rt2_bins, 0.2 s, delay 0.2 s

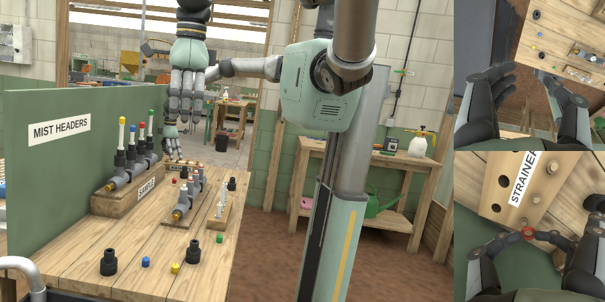R 535 -489 75, 0 1 -100, -44 90 1, 18, tips 0 -20 128, 23 96 135, 0 15 130, -23 95 135. L 494 397 397, -1 0 -100, 0 -100 0, 47, tips 0 33 144, 23 -31 147, 0 -31 147, -23 -31 147. Base. Camera 512 1092 483, -16 -96 -22, -98 14 12

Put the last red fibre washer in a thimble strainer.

0 124 162 142 128 127 136 249 128 128 128 128 128 128 128 128 128 128 124 131 128 128 128 128 128 128 160 128 128 128 128 128 128 128 128 128 128 128 128 128 128 128
